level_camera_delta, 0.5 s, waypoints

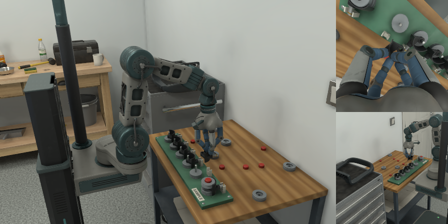R 147 597 1037, 5 100 -3, -13 4 99, 27, tips 0 -22 159, 9 0 157, 0 23 157, -8 0 155. Base. Camera 714, -1 39 92, 100 3 0

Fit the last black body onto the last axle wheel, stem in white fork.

R468512468499467501485t500504499i486500492m500498499r511500494 B500500500
